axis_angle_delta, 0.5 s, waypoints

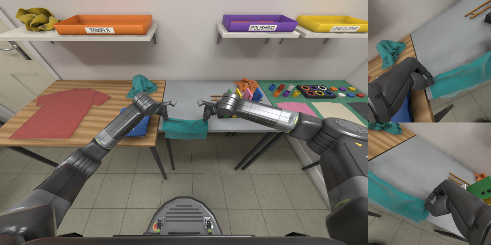R 549 -115 52, -4 21 -98, 100 0 -4, 0, tips 16 39 123, 16 54 124, 7 45 63, -10 43 56, -22 42 51. L 550 98 52, -4 -17 -98, -100 0 4, 0, tips 15 -40 126, 16 -54 126, 6 -45 63, -10 -43 56, -22 -42 51. Base. Head 0 47. Camera 106 -1 564, 63 0 -78, 0 -100 0

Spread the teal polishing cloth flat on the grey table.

right position: 5.3 -0.1 -1.6; rotation: 0.02 1.00 0.02 1.2; thumb: 0.0 0.8 -0.3; index: 0.1 -0.7 -0.3; middle: 0.0 -0.1 0.0; ring: 0.0 0.0 0.0; little: 0.0 0.0 0.0
left position: 5.2 -0.1 -1.6; rotation: -0.02 0.98 0.18 1.1; thumb: 0.1 -1.7 -0.6; index: 0.3 1.8 -0.7; middle: 0.0 0.0 0.0; ring: -0.1 0.1 0.0; little: 0.1 0.1 0.0
base: 0.0 0.0 0.0
